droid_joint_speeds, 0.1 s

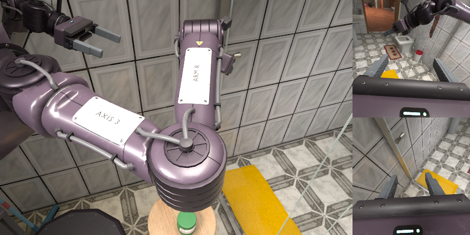R joints 94 98 -87 123 -50 -16 -63, 525 -406 1098, 76 0 -65, -9 -99 -10, 60. L joints 35 12 -32 132 -70 -26 -96, 349 -146 1186, 18 -95 -26, -96 -23 14, 98. Torso joints 754. Camera -132 -608 1530, 64 34 -69, 46 -89 -1

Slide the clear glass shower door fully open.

[-0.19, -0.87, -0.04, -0.69, 0.08, -0.36, 0.27, 0.46, 0.02, -0.10, -0.34, -0.04, -0.01, -0.25, 0.02, 0.11, 0.000]
